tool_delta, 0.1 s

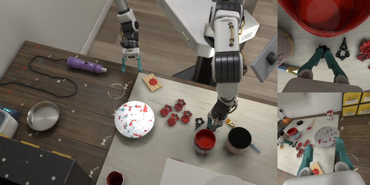R -91 1072 701, 2 38 -93, -100 0 -3, 60. L 256 1235 495, -19 96 -20, -73 0 69, 3. Camera 1256, -5 88 48, 100 6 0

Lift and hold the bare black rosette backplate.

R500500500 L484501497500491500504
